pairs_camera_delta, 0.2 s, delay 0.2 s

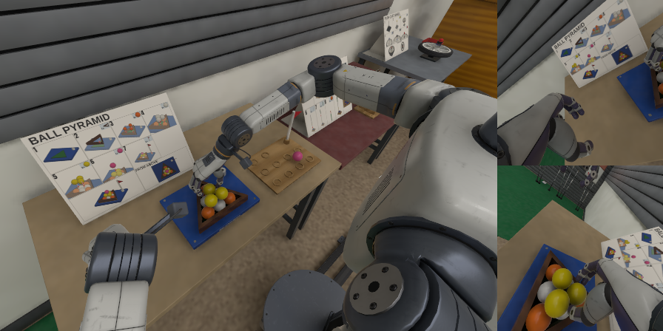R -131 75 750, -6 68 74, -89 30 -34, 45, tips 14 16 124, 24 76 125, 7 76 126, -10 41 57, -22 41 51. L -245 193 480, -6 67 74, 80 48 -37, 50, tips 15 -14 124, 23 -79 125, 6 -79 125, -10 -40 66, -21 -39 60. Base. Camera 691, 6 -67 -74

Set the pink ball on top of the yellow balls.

R: position x=+3 y=-14 z=-14 grip=+1 thumb thumb_x=+0 thumb_y=+0 thumb_z=+0 index index_x=+0 index_y=+0 index_z=+0 middle middle_x=+0 middle_y=+0 middle_z=+0 ring ring_x=+0 ring_y=-1 ring_z=+5 little little_x=+0 little_y=-1 little_z=+6 | L: position x=+0 y=+0 z=+0 grip=+1 thumb thumb_x=+0 thumb_y=+1 thumb_z=+0 index index_x=-1 index_y=-1 index_z=+0 middle middle_x=-1 middle_y=+0 middle_z=+0 ring ring_x=+0 ring_y=+1 ring_z=+0 little little_x=+0 little_y=+0 little_z=+0 | base forward=+0 left=+0 turn_left=+0.0
